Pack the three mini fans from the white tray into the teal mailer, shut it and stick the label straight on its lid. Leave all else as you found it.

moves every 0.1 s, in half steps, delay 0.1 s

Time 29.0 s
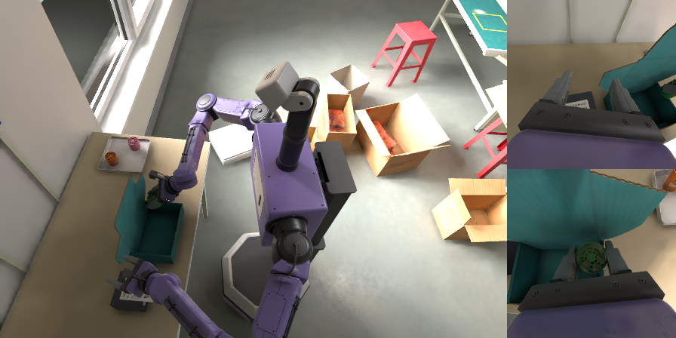C556 R417780399430571494491500600049e471733484 L408759328419545537541500591071e514707257

R486500366500510500500e457514357
R486498378500508502500e469506369
R489498399500508500500e482504391
R493498436e491502432
R497498471498502500500
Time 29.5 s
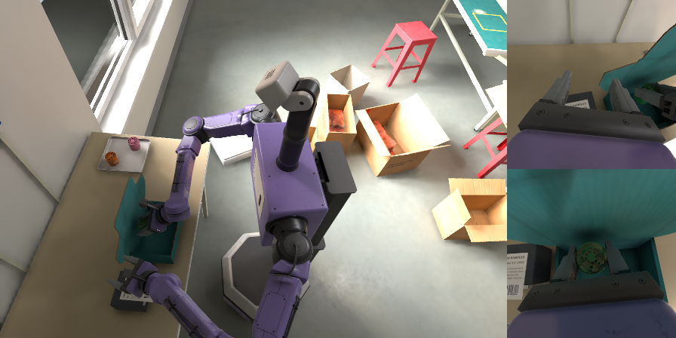C556 R413780372429571500499499600049e461736455 L408759327419545537541500591071e514707257

R499500494
hold
hold
R496518499
R494540499
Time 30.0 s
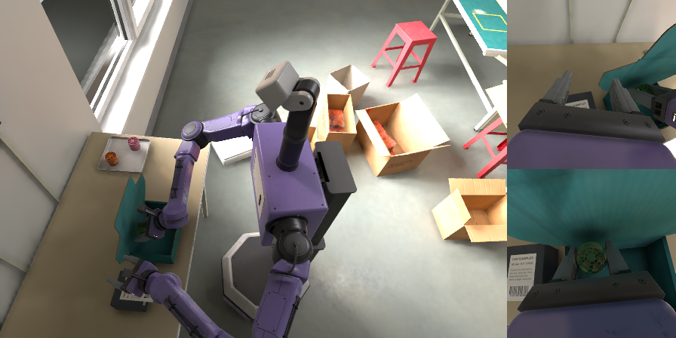C556 R413780368429571500500500600049e461736451 L408759328419545537541500591071e514707257

R492562501
R494574501
R496580501
R500578502
R500566500
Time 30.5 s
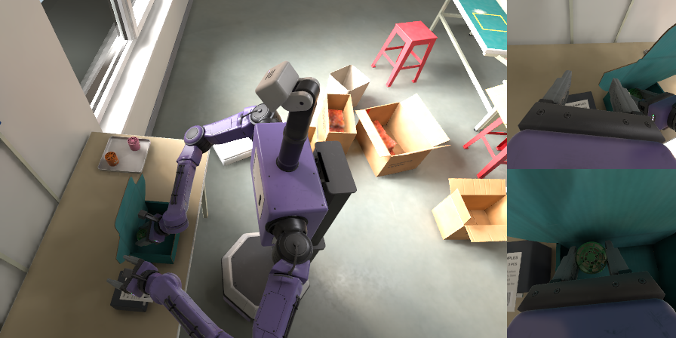C556 R411792368430571500500500600049e464741450 L408759328419545537541500591071e514707257

R500550500
R502536500
R502524500
R502514500
R500508500500500500510
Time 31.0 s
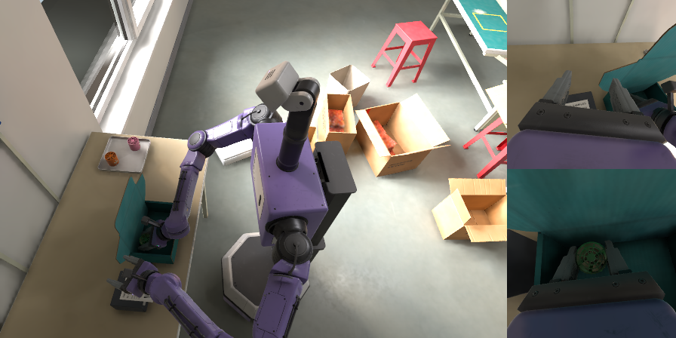C556 R411803368429571500500500600049e467746449 L408759328419545537541500591071e514707257

hold
hold
hold
hold
hold
